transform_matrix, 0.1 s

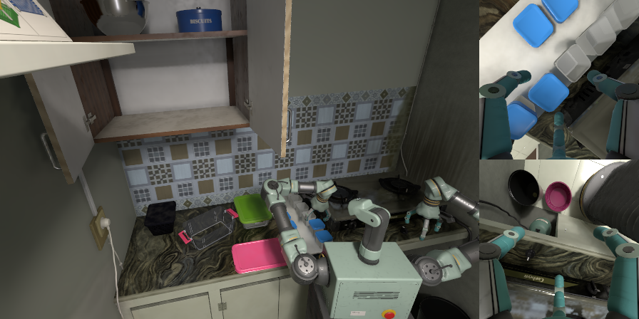R 325 -401 1014, 0 0 -100, 0 100 0, 118, tips 0 -67 147, 58 34 146, -58 34 146. L 491 63 975, 33 9 -94, 94 3 34, 99, tips 0 58 146, 50 -29 147, -50 -29 147. Base. Camera -636 398 1864, 90 6 -43, 4 -100 -4
right matrix: -1.000 0.002 -0.003 0.325 0.002 1.000 0.002 -0.401 0.003 0.002 -1.000 1.014; gripper: 0.118; thumb: 0.000 -0.067 0.147; index: 0.058 0.034 0.146; middle: -0.058 0.034 0.146
left matrix: -0.055 0.941 0.334 0.491 0.996 0.028 0.086 0.063 0.072 0.338 -0.939 0.975; gripper: 0.099; thumb: 0.000 0.058 0.146; index: 0.050 -0.029 0.147; middle: -0.050 -0.029 0.147
base: 0.000 0.000 0.000

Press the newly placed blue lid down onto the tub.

right thumb: 0.000 -0.068 0.146; index: 0.058 0.033 0.146; middle: -0.058 0.033 0.146
left matrix: 0.477 0.812 0.337 0.478 0.843 -0.530 0.085 0.081 0.248 0.244 -0.938 0.978; index: 0.049 -0.029 0.147; middle: -0.049 -0.029 0.147
